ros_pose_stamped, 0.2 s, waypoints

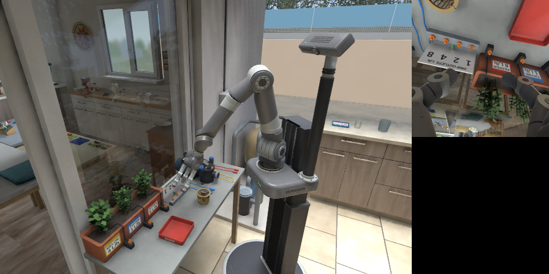R 491 -157 268, 32 -27 -91, 53 84 -6, 72, tips 0 -49 173, 30 125 157, 0 46 176, -30 125 157. Base. Camera 695 963 1018, -25 -88 -41, -96 28 -1
pose: {position: {x: 0.4911, y: -0.1574, z: 0.2682}, orientation: {x: 0.265, y: 0.941, z: -0.088, w: 0.192}}
gripper: {position: 0.0715}
thumb: {thumb_x: 0.0000, thumb_y: -0.0489, thumb_z: 0.1735}
index: {index_x: 0.0303, index_y: 0.1246, index_z: 0.1568}
middle: {middle_x: 0.0000, middle_y: 0.0460, middle_z: 0.1755}
ring: {ring_x: -0.0303, ring_y: 0.1246, ring_z: 0.1568}
base: {forward: 0.0000, left: 0.0000, turn_left: 0.000}

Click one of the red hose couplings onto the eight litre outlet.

pose: {position: {x: 0.4883, y: -0.1732, z: 0.2551}, orientation: {x: 0.204, y: 0.957, z: -0.125, w: 0.166}}
gripper: {position: 0.0464}
thumb: {thumb_x: 0.0000, thumb_y: -0.0419, thumb_z: 0.1735}
index: {index_x: 0.0303, index_y: 0.1236, index_z: 0.1578}
middle: {middle_x: 0.0000, middle_y: 0.0360, middle_z: 0.1745}
ring: {ring_x: -0.0303, ring_y: 0.1236, ring_z: 0.1578}
